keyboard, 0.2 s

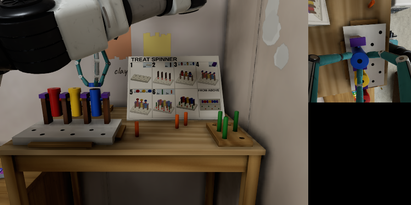R -218 112 743, -1 99 -15, -58 -13 -81, 37, tips 0 -25 198, 22 13 199, -22 13 199. Camera 287, 0 24 97, 100 1 0

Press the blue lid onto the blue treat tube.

> f4 x15 index -1 0 0 middle 1 1 0
